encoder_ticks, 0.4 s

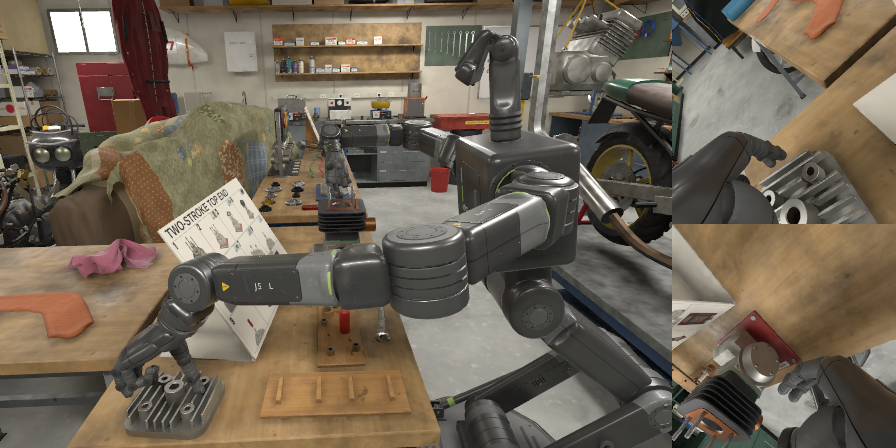R joints 118 75 -110 87 -32 92 -93, 414 -303 224, -26 97 0, 2 1 -100, 66, tips 15 6 124, 24 87 125, 6 88 126, -10 40 66, -21 39 59. L joints 96 48 -99 63 84 -47 17, 675 376 45, -4 0 -100, -100 4 4, 96, tips 15 10 124, 24 -103 125, 6 -103 125, -10 -40 66, -21 -39 59. Torso joints 205. Base. Camera 370 893 499, 4 -94 -33, -100 -4 -2
3392,2903,793,3042,1685,3098,985,66,15,6,124,24,87,125,6,88,126,-10,40,66,-21,39,59,3143,2593,927,2763,3005,1512,2240,96,15,10,124,24,-103,125,6,-103,125,-10,-40,66,-21,-39,59,205,0,0,2048

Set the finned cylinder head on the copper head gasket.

3392,2903,794,3042,1685,3098,985,66,14,6,125,24,87,125,6,88,125,-10,40,65,-21,39,59,3156,2652,924,2865,2943,1541,2303,85,15,4,125,24,-100,125,6,-97,125,-10,-40,66,-22,-39,60,205,0,0,2048
